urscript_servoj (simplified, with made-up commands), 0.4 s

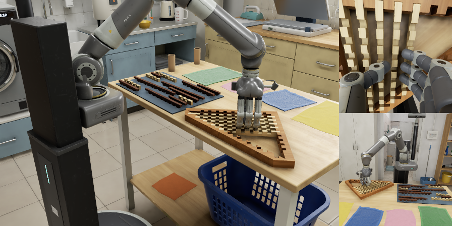R joints 33 39 -21 91 -6 61 71, 438 -462 52, -7 -6 -100, -80 -59 9, 20, tips 0 -23 175, 30 21 178, 0 21 178, -30 20 178. Torso joints 754. Base. Camera -572 -1050 612, 65 64 -42, 70 -72 -2
servoj([0.5826, 0.6825, -0.3657, 1.5943, -0.1063, 1.0605, 1.2365])
rq_move(221)
set_thumb([0.000, -0.023, 0.175])
set_index([0.030, 0.021, 0.178])
set_middle([0.000, 0.021, 0.178])
set_ring([-0.030, 0.020, 0.178])
set_torso([0.754])
set_base([0.000, 0.000, 0.0000])

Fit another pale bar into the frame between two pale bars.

servoj([0.5591, 0.6363, -0.3714, 1.6218, -0.1265, 1.0799, 1.2288])
rq_move(215)
set_thumb([0.000, -0.027, 0.177])
set_base([0.000, 0.000, 0.0003])
